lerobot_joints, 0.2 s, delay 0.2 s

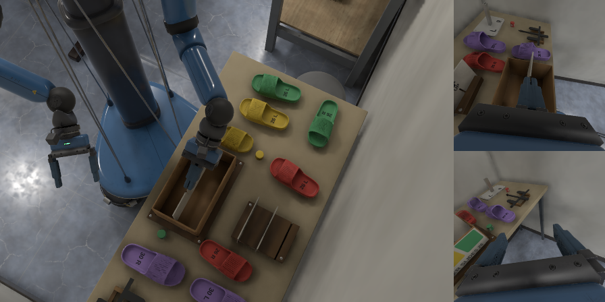R joints -43 -48 129 -63 -57 -97, 316 -224 145, 85 -22 -47, -26 -97 0, 94. L joints -3 -15 117 42 -66 127, 456 59 149, 51 -64 -58, -78 -62 0, 2. Torso joints 745. Base. Camera 779 24 1367, -29 13 -95, 41 91 0
{"right_j1.pos": -42.6, "right_j2.pos": -48.2, "right_j3.pos": 128.7, "right_j4.pos": -62.6, "right_j5.pos": -56.8, "right_j6.pos": -97.0, "right_grip.pos": 100, "left_j1.pos": -3.2, "left_j2.pos": -14.7, "left_j3.pos": 116.6, "left_j4.pos": 41.8, "left_j5.pos": -65.6, "left_j6.pos": 126.9, "left_grip.pos": 2, "t1.pos": 744.6, "forward.pos": 0.0, "left.pos": 0.0, "turn_left.pos": 0.0}

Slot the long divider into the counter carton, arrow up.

{"right_j1.pos": -42.6, "right_j2.pos": -48.2, "right_j3.pos": 128.7, "right_j4.pos": -62.6, "right_j5.pos": -56.8, "right_j6.pos": -97.0, "right_grip.pos": 100, "left_j1.pos": -3.3, "left_j2.pos": -14.8, "left_j3.pos": 109.7, "left_j4.pos": 44.2, "left_j5.pos": -60.4, "left_j6.pos": 121.6, "left_grip.pos": 0, "t1.pos": 744.6, "forward.pos": -0.3, "left.pos": -0.1, "turn_left.pos": 0.0}
